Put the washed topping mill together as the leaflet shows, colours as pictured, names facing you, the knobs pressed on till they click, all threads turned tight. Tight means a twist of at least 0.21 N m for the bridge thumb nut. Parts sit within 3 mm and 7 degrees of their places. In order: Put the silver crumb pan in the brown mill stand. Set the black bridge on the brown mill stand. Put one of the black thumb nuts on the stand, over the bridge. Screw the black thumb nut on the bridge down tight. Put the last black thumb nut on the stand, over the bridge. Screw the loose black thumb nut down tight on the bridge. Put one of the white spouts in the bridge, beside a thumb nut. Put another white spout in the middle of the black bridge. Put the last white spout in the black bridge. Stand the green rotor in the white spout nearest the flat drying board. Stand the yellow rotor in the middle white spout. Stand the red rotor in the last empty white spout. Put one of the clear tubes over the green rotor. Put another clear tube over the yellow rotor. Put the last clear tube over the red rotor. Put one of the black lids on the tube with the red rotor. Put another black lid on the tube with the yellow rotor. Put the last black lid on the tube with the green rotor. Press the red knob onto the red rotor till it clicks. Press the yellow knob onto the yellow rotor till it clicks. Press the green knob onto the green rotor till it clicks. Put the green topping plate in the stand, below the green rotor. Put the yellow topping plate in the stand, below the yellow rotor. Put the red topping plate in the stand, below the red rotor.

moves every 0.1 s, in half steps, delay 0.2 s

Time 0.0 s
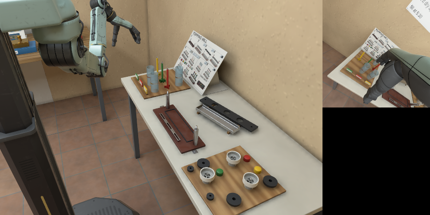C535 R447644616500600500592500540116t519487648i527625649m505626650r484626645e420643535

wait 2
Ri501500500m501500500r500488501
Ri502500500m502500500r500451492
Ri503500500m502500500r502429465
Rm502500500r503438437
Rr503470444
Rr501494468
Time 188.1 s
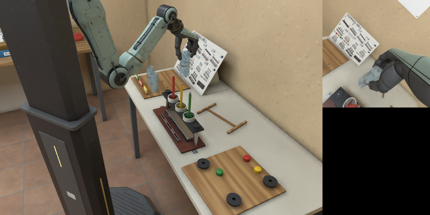C535 R529639556501600501584499555043t520524649i532586650m508586650r487551568e450632493

R505456405497510503500
R505456405498510501500
R506458403498510501500
R505462401498510501500
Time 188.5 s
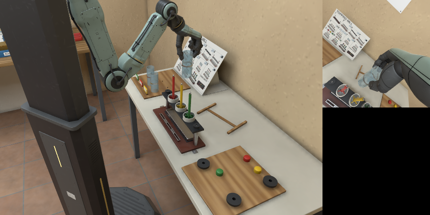C535 R530629535500600501587499549043t520524649i532586650m508586650r487551568e450632489

R505478401498510501500
R505498401498510501500
R505534422496508502500
R503574455496506502500
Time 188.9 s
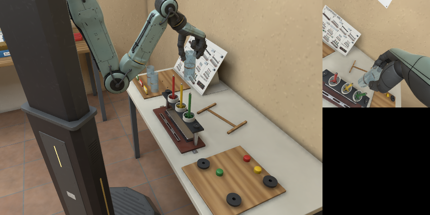C535 R531622513501600501591499542043t520524649i532586650m508586650r487551568e453632485

R501596482
R498602496
R500594500
R500582500
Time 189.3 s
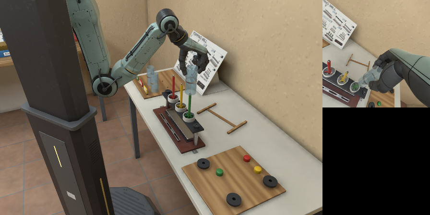C535 R532635502500600500592500538043t520524649i532586650m508586650r487551568e441634481

R500570500t503523495i497487497
R500564500
R500552500
R500540500
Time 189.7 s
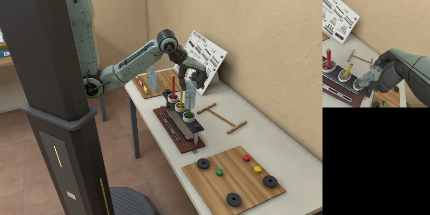C535 R532653502499600500592501538043t520524649i532586650m508586650r487551568e429634480

R500524500
hold
hold
hold
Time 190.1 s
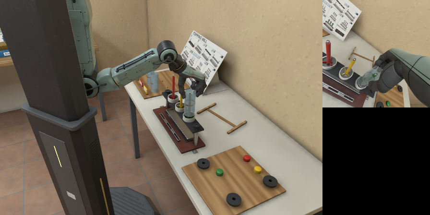C535 R532662502500600499592500538043t521524649i530586650m508585650r487551568e425634480

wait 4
R498502501
R498506501
R497510499t501523495i499487497
R497510499
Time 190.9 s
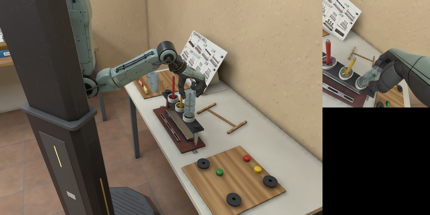C535 R531663502500600500592500538043t521524649i530586650m508585650r487551568e424634480

R500510500
R500510500
R500510500
R500510500
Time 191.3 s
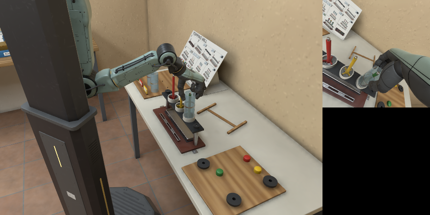C535 R531665502500600500592500538043t520524649i531586650m508586650r487551568e423634480

R500510500
R500510500
R500510500
R500510500
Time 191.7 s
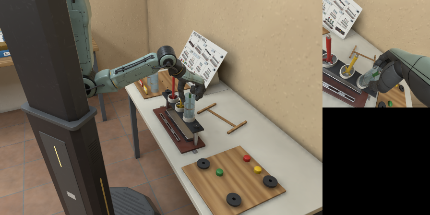C535 R531667502500600500592500538043t520524649i531586650m508586650r487551568e423634480

hold
R500500500t500523495
hold
hold
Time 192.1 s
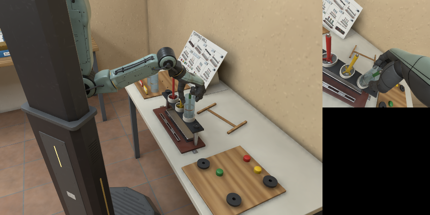C535 R531669502500600500592500538043t520524649i531586650m508586650r487551568e422633480

R500500500
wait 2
Rt501520496i499489498m500492497
Rt500508499i499496499m500496499
Rt500499500i500501500m500500501
Rm500501500
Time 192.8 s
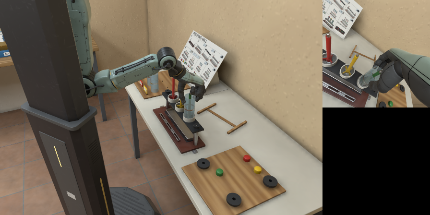C535 R531669502500600500592500538044t519524649i531586650m508586650r487551568e422634480

Rt500499500i500501500
Rm500501499
Rt500498500i500502500m500502500
Rt500496500i500505500m500505500
Rt500496500m500504500
Rt500499500m500503500r500499504
Rt500501500r500499506
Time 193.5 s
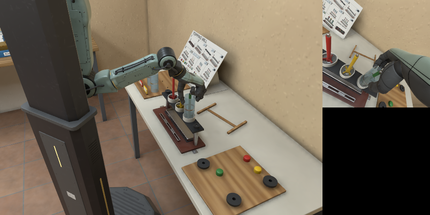C535 R531669502500600500592500538053t519519649i531591650m508591650r487551568e422634480

Ri499500500r500499506
Rr500499507
Rr500499506
Ri500499500r500499505
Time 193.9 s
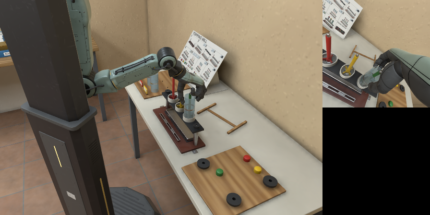C535 R531669502500600500592500538055t519519649i531593650m508592650r487550574e422634480

Rt500499500i500501500m500502500
R500484500t500498500i500502500m500503500r500499501
R499462503
R492448518500496500500
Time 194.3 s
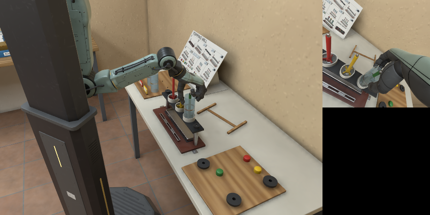C535 R531669502500600500592500538055t519519649i531593650m508593650r487549579e422634480

R485442538501492502500
R476454564501488502500
R467472583500484500500
R463488595500480500500
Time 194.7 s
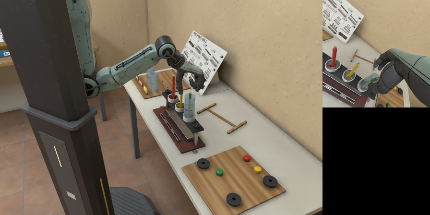C535 R529657508500600500591500542059t519518649i530595650m508595650r487548580e425634480

R462500598503480501500
R464506597503480501500
R463508595503480501500
R464508597503480501500
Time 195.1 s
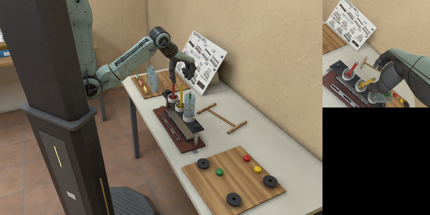C535 R521655528500600499584500554059t519518649i530595650m508595650r487548580e426634478

R462508598503480501500
R462508598503480501500
R461510596503480501500
R461510596503480501500
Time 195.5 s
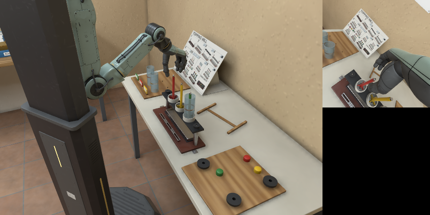C535 R513657549500600499575500566059t519518649i530595650m508595650r487548580e430634478

R464508597502480499500
R464508597502480499500
R462508598503482501500
R462508598501482502500
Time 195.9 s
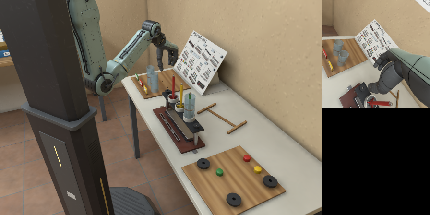C535 R505658570501600499565500576059t519518649i530595650m508595650r487548580e436634483

R464508597501480502500
R464508597503480501500
R464508597503480501500
R464512597503480501500
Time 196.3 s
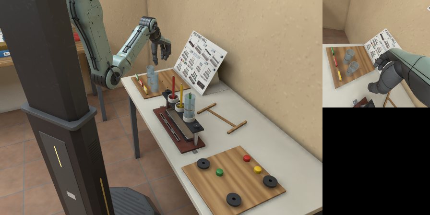C535 R496660591500600499553501585059t519518649i530595650m508595650r487548580e442633494

R464514597503480501500
R463522595502482499500
R464532592502482499500
R469548582503482501500
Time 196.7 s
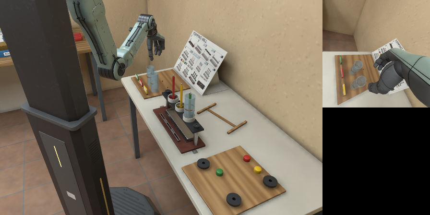C535 R489662610500600499542501591059t519518649i530595650m508595650r487548580e446630507

R475562571503486501500
R483568548504492500500
R491566525504494500500
R497554508
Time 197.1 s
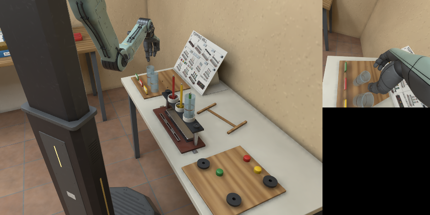C535 R482674629500600499529501596059t519518649i531595650m508595650r487548580e448626519

R500538500502500499500
R501524497
hold
hold
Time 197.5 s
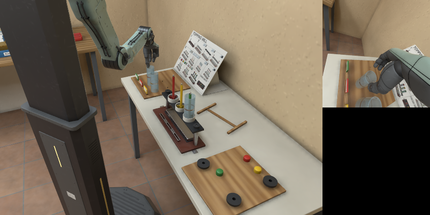C535 R481685631500600499527501596059t519518649i531595650m508595650r487548580e448625520

hold
hold
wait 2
R500516500
R500530500
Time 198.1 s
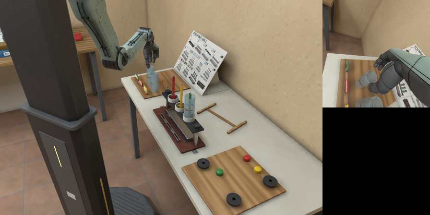C535 R481685631500600500528500596059t519518649i531595650m508595650r487548580e448625520

R498538501
R499536503t500502500i500498500m500498500
R500532500t500506500i500495500m500495500
R499522498i500495500
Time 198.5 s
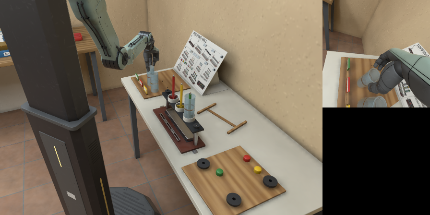C535 R481692631500600500528500596059t519518649i531595650m508595650r487548580e448625521

R499512498t500505500i500495500m500495500
R500504500t500504500i500494500m500495500
Rt500499500i500494500m500495500
Rt500503499i500498499m500499499
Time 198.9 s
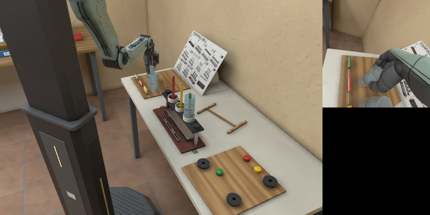C535 R481696631500600500528500596048t519523649i531589650m508590650r487548580e448625521

Rt501512498i500496499m500496499r500501497
Rt502522496i499493499m500494498r500500496
Rt502523495i499491498m500491497
Ri499488498m499489497r500500497
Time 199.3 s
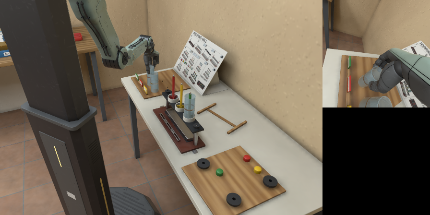C535 R481696631500600500528500596045t519524648i531587650m508588650r487549578e448625521

R500496500t502521495r500500497
R502478499r500500497
R504458500m500489497r500501497
R517440500500502500500r500501497
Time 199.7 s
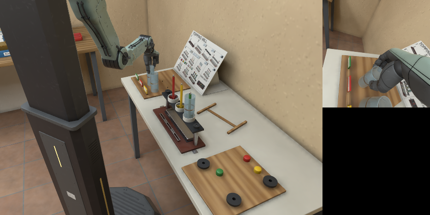C535 R481695631500600500528500596043t520525648i531587650m508588649r487549574e448625521

R533428497500504500500
R554428489500508500500r500501497
R571434478500510500500
R578444464498510501500
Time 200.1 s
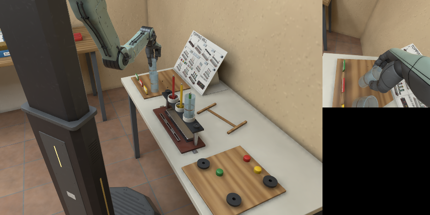C535 R486682631500600501530499595043t520525648i531587650m508588649r487550571e449625520

R577450449498512501500r500501498
R570456439500512500500
R565458432500512500500
R561460428498512501500
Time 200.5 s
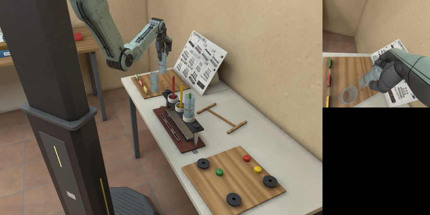C535 R500671623500600500537500593043t520525648i531587650m508588649r487551568e454625518

R557460423497512499500
R552460421497512499500
R548460416498514501500
R542460414498514501500
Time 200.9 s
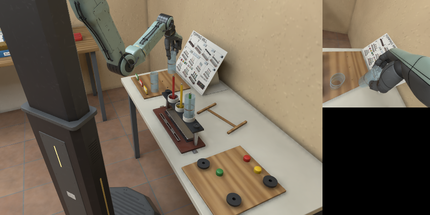C535 R515660605500600501546499589043t520525648i531587650m508588649r487551567e456627511

R540460412498512501500
R535460412498512501500
R533460411497512499500
R529460408497512499500
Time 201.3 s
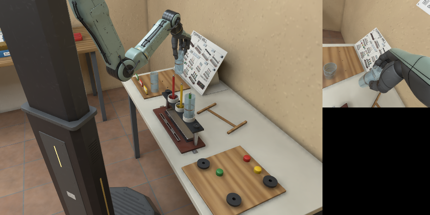C535 R525651586500600501555499584043t520525648i531587650m508588649r487551567e456629504

R525460408498512501500
R520460406498512501500
R515460405498512501500
R511460405498512501500
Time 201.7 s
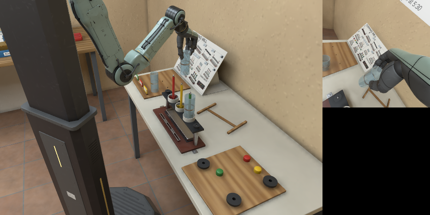C535 R530644569500600501561499579043t520525648i531587650m508588649r487551567e456630497

R505460405498512501500
R496460405498514501500i498488497
R486460407498514501500
R474464409496512502500
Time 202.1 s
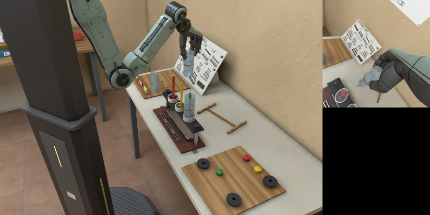C535 R532634545501600501569499572043t520525648i531587650m508588649r487551567e455631492

R463474416496512502500
R461510436498510501500
R466552460499506503500
R481582480
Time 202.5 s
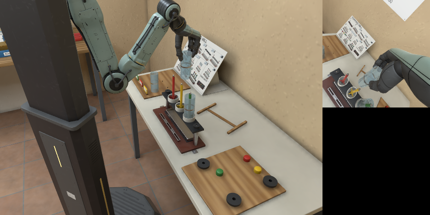C535 R526627526501600501576499565044t520525648i531587650m508587649r487551567e451632486

R493594494498502501500
R500588500
R501576502
R500566500
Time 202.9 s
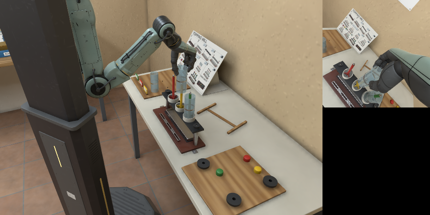C535 R522645522499600500577500564044t520525648i531587650m508587649r487551567e435634481

R500558500
R500546500
R500534500
R500518500
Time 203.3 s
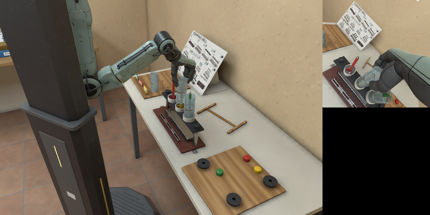C535 R523659522499600500577500564044t520525648i531587650m508587649r487551567e427634479

hold
hold
hold
hold
hold
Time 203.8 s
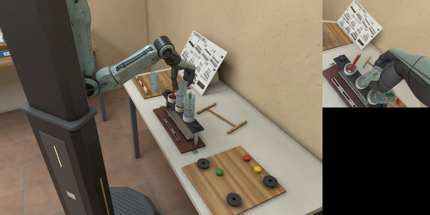C535 R523662522500600500577500564044t520525648i531587650m508587649r487551567e424634478

hold
R501502502
R501504502
R501506502
R500508500
R500510500
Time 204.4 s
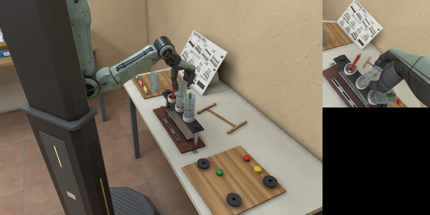C535 R523663522500600500577500564044t520525648i531587650m508587649r487551567e424634478

R500512500
R500512500
R500510500
R500510500
